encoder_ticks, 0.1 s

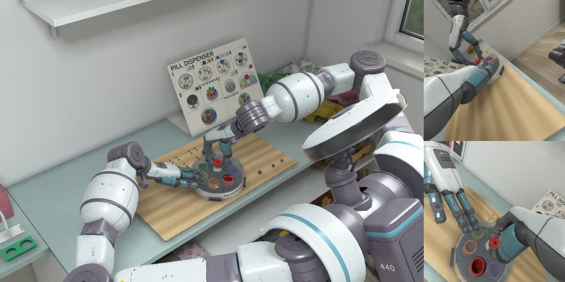R joints 139 44 -100 126 60 -73 78, 673 -45 105, 0 0 -100, 98 19 0, 20, tips 21 37 153, 35 76 154, 8 79 154. L joints 107 54 -68 105 110 -71 -51, 684 155 52, 1 -5 -100, 9 99 -5, 35, tips 72 -128 92, 37 -177 119, 6 -189 126. Torso joints 275. Base. Camera -297 808 1147, 61 -52 -59, -65 -76 0
3625,2546,905,3484,2727,1221,2938,20,21,37,153,35,76,154,8,79,154,3260,2665,1273,3240,3297,1242,1468,35,72,-128,92,37,-177,119,6,-189,126,275,0,0,2048

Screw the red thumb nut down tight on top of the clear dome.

3625,2545,905,3482,2726,1218,2942,5,30,62,145,32,65,151,8,64,148,3271,2656,1257,3240,3272,1224,1485,20,72,-128,92,38,-177,120,8,-177,138,275,0,0,2048
